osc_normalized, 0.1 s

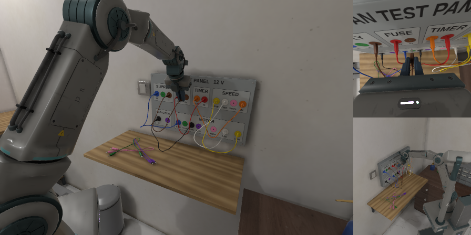R 587 383 307, 39 32 -86, 62 -79 -1, 10. Base. Camera 212 -313 487, 42 84 -34, 90 -44 2

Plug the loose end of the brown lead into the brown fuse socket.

[0.008, 0.007, 0.007, 0.000, -0.001, 0.014, 0.99, 0.000, 0.000, 0.000]
